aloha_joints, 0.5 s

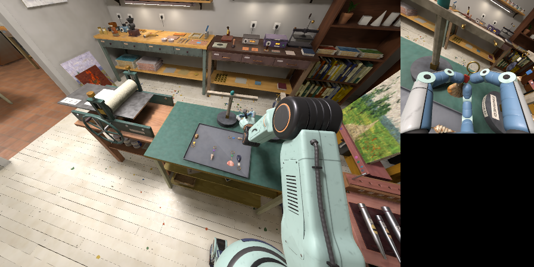R joints -9 52 101 7 -51 92, 732 99 178, 96 7 -26, 4 -99 -9, 13, tips 0 -15 133, 12 7 133, -13 7 133. Torso joints 320. Base. Camera 43 229 767, 62 16 -77, 24 -97 0
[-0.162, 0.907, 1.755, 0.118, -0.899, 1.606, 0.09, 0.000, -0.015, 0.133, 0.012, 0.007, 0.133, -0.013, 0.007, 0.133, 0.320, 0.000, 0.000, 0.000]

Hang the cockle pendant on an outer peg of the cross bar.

[-0.114, 1.055, 1.562, 0.094, -1.123, 1.524, 0.00, 0.000, -0.004, 0.126, -0.001, 0.000, 0.123, 0.001, -0.001, 0.122, 0.320, 0.000, 0.000, 0.000]
